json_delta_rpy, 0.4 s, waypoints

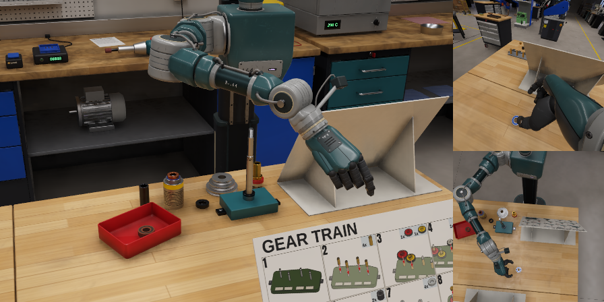R 709 56 1068, -8 49 -87, 98 18 1, 38, tips 15 10 124, 15 83 125, 7 43 74, -10 40 66, -22 39 59. Base. Camera 1618 -435 1583, -89 21 -41, 22 97 1

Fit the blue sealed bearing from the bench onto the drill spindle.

{"arm": {"position": {"x": -5.3, "y": 28.3, "z": -158.3}, "rotation": {"roll": 0.0, "pitch": -0.1, "yaw": -0.1}, "grip": 0.39, "thumb": {"thumb_x": 0.0, "thumb_y": 0.1, "thumb_z": 0.0}, "index": {"index_x": -0.4, "index_y": -0.5, "index_z": 0.1}, "middle": {"middle_x": 0.0, "middle_y": 0.0, "middle_z": 0.1}, "ring": {"ring_x": -0.1, "ring_y": 0.3, "ring_z": -0.1}, "little": {"little_x": 0.1, "little_y": -0.1, "little_z": -0.3}}}
